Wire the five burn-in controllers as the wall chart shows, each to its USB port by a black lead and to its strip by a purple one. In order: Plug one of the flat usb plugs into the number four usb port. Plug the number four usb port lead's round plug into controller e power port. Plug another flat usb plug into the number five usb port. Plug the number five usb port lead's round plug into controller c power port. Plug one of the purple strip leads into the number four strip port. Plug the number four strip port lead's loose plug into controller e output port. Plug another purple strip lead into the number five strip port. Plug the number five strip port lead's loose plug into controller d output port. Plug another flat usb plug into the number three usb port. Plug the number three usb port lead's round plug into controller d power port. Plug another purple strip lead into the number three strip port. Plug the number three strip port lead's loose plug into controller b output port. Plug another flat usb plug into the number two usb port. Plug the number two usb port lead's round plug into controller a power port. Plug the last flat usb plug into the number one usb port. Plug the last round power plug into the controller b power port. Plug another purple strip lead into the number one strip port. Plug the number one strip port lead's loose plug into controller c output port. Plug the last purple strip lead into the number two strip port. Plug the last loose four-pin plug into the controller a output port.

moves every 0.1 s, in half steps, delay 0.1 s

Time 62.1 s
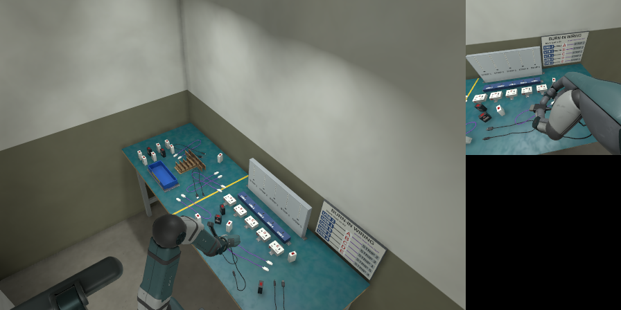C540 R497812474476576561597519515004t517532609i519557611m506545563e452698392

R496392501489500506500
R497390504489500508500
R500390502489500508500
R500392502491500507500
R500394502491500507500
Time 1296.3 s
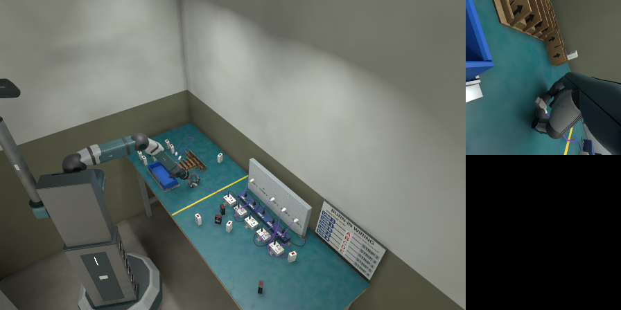C540 R442906644531593482552500585005t517532607i518560608m506543574e376779603

Rt501503498i501497498m500500497
Rt501505498i501495498
Rm500500497
Rt500505498i501494498m500500497
Rm500500497
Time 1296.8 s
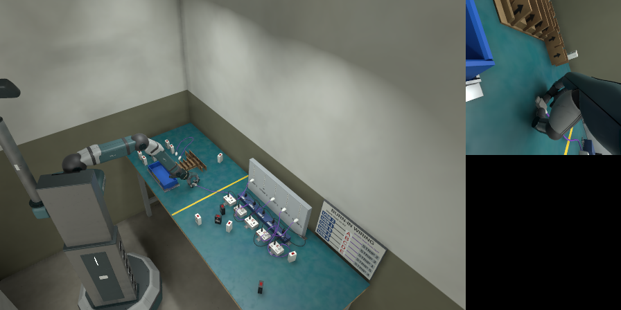C540 R442906644531593482552500585004t518533606i518560607m506543570e376780602

Rm500500497
Rm500500497
hold
Rm500500497
hold
R498504498
R498498498m500501498
R498490498
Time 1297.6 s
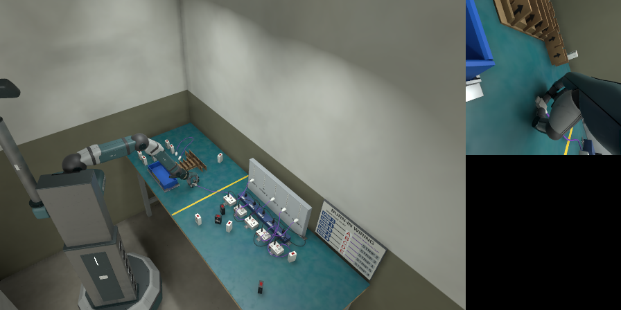C540 R442906644531593482552500585004t518533606i518560607m506544565e376780602

R500482498t500503498i501495498
R500474500t500502499i500497499
R500472500t500501499m500500501
R500474500m500500502
R500484500m500500503
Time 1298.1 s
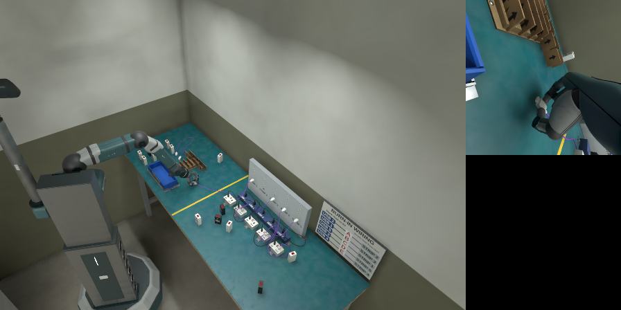C540 R442900644531593481552500586005t518533606i518560608m506545564e376773602

hold
R500498500
hold
hold
hold
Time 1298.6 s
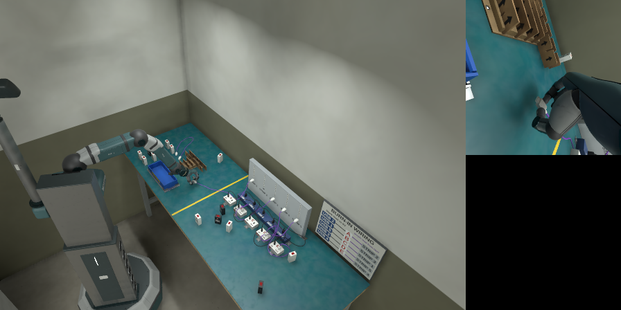C540 R441899644531593481552500585005t518533606i518560608m506545566e376773602

R504500503504504503500
R507500505507510505500
R513502508511516510500
R518502511514522512500
R520500513516526513500
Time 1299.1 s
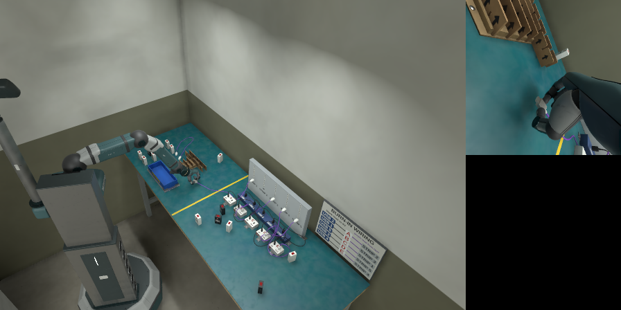C540 R444899646523596485561498579005t518533606i518560608m506545566e376775602

R520502513518526513500
R520502513518528513500
R520502513518528515500
R520502515516526513500
R522500516516526513500
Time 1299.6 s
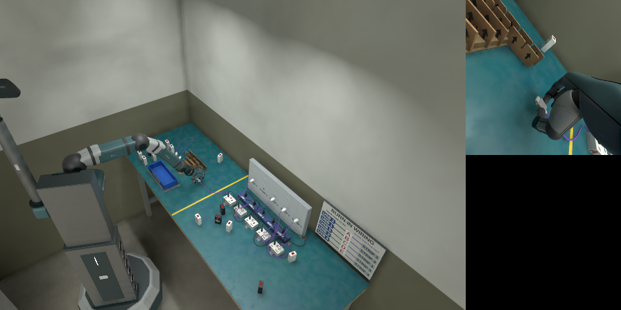C540 R449900650508600497579496561005t518533606i518560608m506545566e377780601

R520502513518528513500
R520502513518528513500
R518504513516526513500
R518504513514524512500
R513510508513520510500
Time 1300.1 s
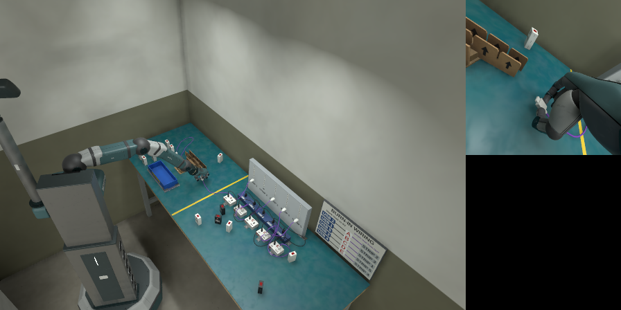C540 R453901654496599511592499539005t518533606i518560608m506545566e377787600

R509514506509514506500
R504520503
R502522502504504499500
R502520500508508499500
R504512501514514498500
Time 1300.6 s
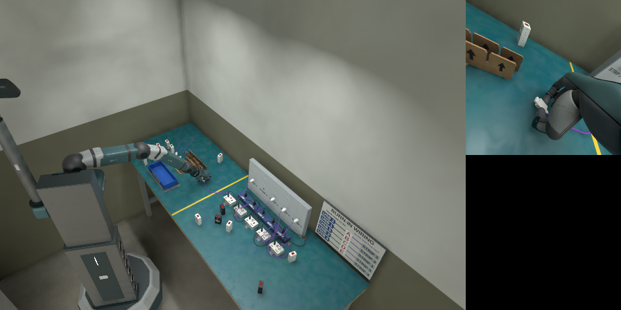C540 R455905655495598518595499531005t518533606i518560608m506545566e376794600

R504506501520520499500
R504502503524524500500
R504502503526524500500
R506502503527522498500
R506502503527522498500t499501500i501496498
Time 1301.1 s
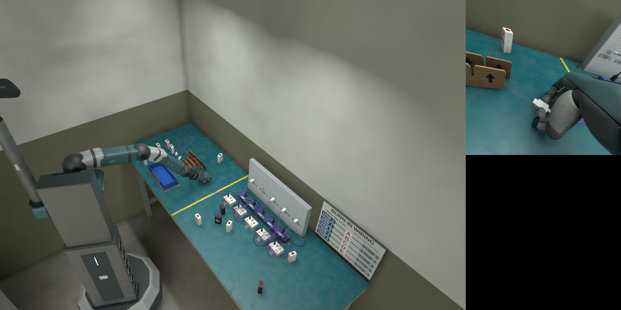C540 R456906657502592539599494511005t518533606i518560608m506545566e377795599

R506502503528522501500i501495498
R504504503528522501500i501496498
R504504503528520501500
R504504503528520501500t500502499i501496497m500500499
R505506505530520501500i501495497
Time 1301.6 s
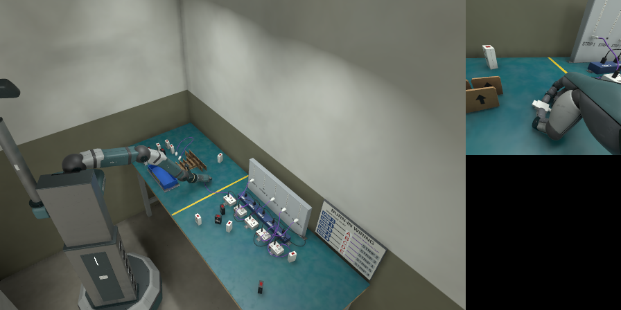C540 R458906658511580560599494490005t517533606i518560608m506545566e376799599

R506506503530518501500t500503499m500500498
R504506503528516503500i501494497m500500498
R504506503522512502500t500504498
R504504503516508501500
hold
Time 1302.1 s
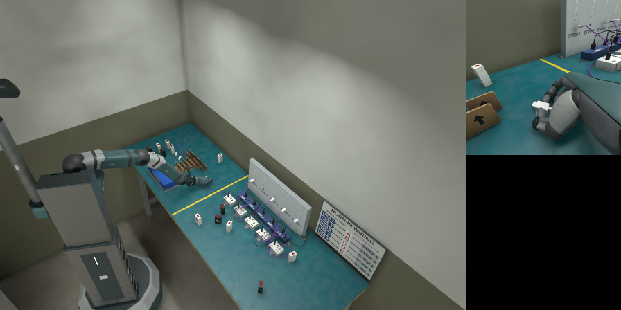C540 R459906660519565574597499476005t518533606i519560607m506545564e375804598

hold
R500504500500500500500
hold
Rt500503499i501495498
Rt500501499i500498499
Rt500499500i500501500
Rt500497500i500503500
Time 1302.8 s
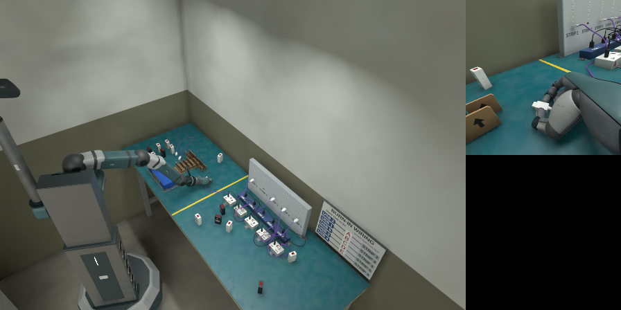C540 R459906660519564574597499475005t518532606i519560607m506544563e375805598

hold
hold
hold
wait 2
Rt499499500
hold
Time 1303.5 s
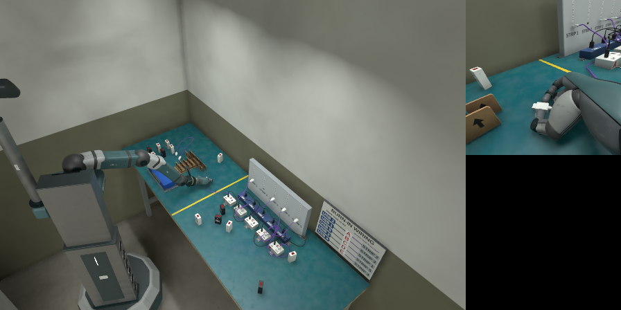C540 R459906659519564574597499475009t518530606i519562607m506544563e375805598

hold
R500498502t499492501i499507500m500500503
R498492502t498491501i498507500m500499509
R500486502t498492500m500499510
R500486500t499499499i499503500m500500508
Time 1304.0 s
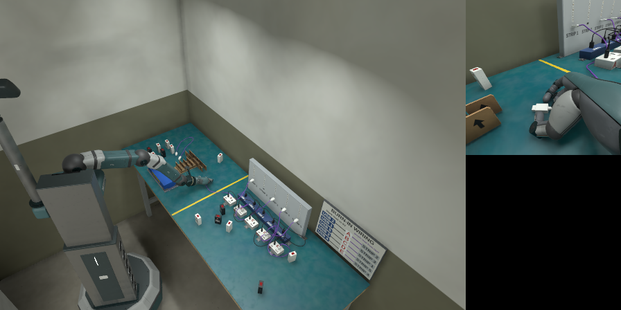C540 R459905659519564574597500475019t517522607i517568607m506543569e375803598

R505490497500502500500t501502499
R510498491t501503500
R507506493
R503512496
R500512500
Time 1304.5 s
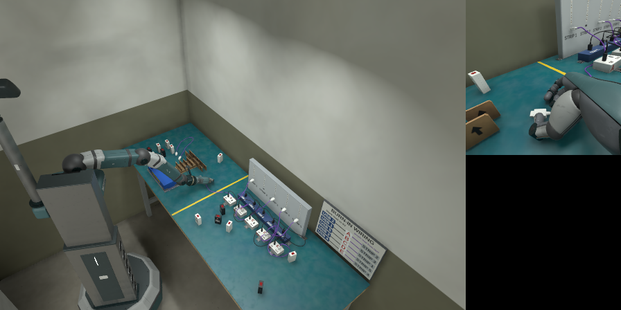C540 R460904658520564574597500474019t517523606i517570607m506544574e376803597

R500512500
hold
R500506500
hold
hold
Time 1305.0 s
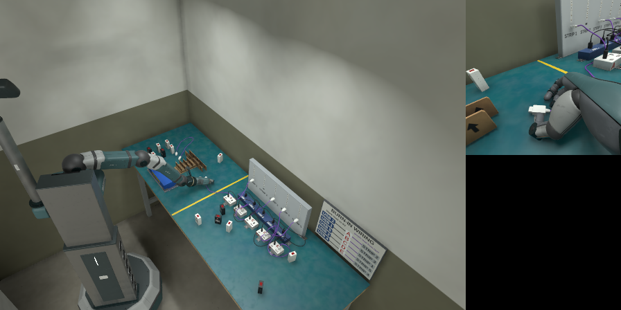C540 R461905658520564574597499475019t517523606i517570607m506543574e375805597

Rt500504500i501495501
hold
R498504502t500504500
Rt500503500i501495500
Ri500494500
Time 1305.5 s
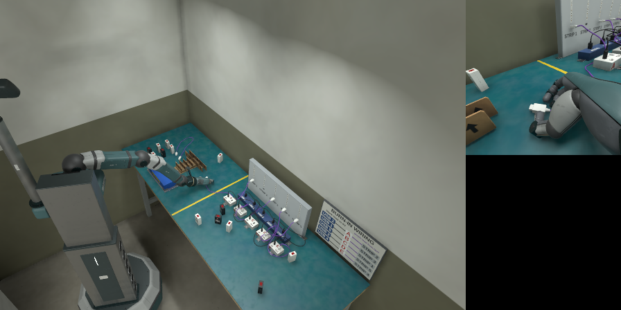C540 R461905658520564574597499475013t518527607i518566608m506543574e375805597

Rt500503500
Rt500503500i500494500
Rt500498500i501494500
Ri501494500
Rt500501499i501498499
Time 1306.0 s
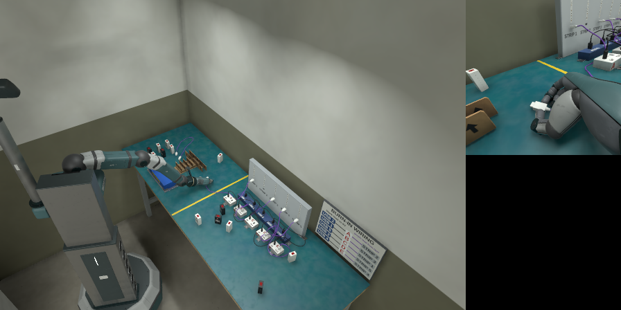C540 R461905658520564574597499475007t518528607i518557609m506543574e375805597

Rt500506498i500497497m500500499
Rt500509497i500496496m500500497
Ri501494497
Rm500500497
Rt500506497m500500497
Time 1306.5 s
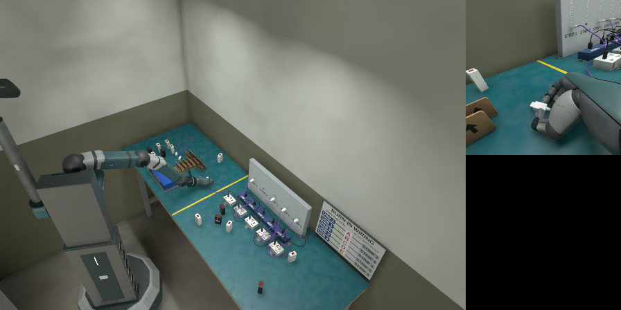C540 R461905658520564574597499475005t518531607i518558608m506544572e375805597

Ri501492496m500500497
hold
Rt500506497m500500497
hold
Rm500500497
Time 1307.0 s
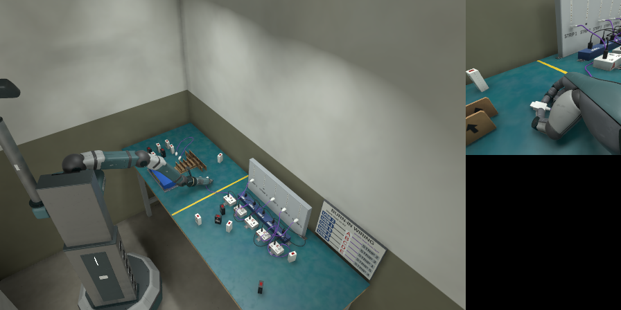C540 R461905658520564574597499474004t518532607i518558609m506544567e375805597

hold
R498500500m500500497
R498498500
R498498502
Rt500504498i501493497m500501498
Rt500502498i501495497m500501500
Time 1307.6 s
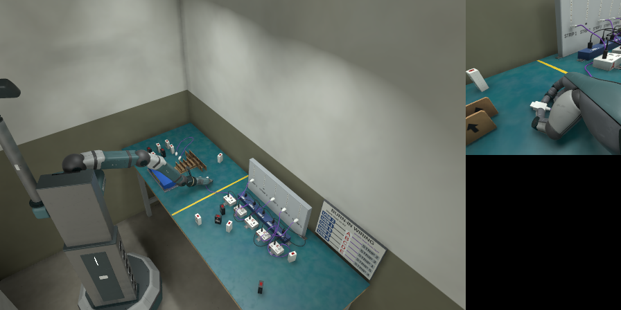C540 R460905658520564574597500475004t518532607i518558609m506544564e375804597

R500498500m500500502
Rt500504498i501493497m500499503
R500492500t500508496i502490495
R500484500t501512494i503485492
R500478500t501513493i503485491m500501499
